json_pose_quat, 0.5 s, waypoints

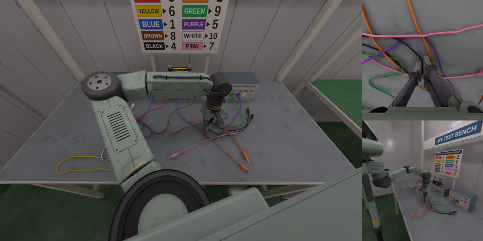R 526 -261 25, 0 0 -100, 8 100 0, 2. Base. Head -18 52. Camera 228 -23 526, 59 -19 -79, -31 -95 0
{"arm": {"position": [0.526, -0.261, 0.025], "rotation": [0.000, -0.039, -0.999, -0.001], "gripper": 0.002}, "base": [0.000, 0.000, 0.000], "head": [-0.315, 0.906]}

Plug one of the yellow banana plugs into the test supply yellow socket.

{"arm": {"position": [0.539, -0.076, 0.061], "gripper": 0.000}}
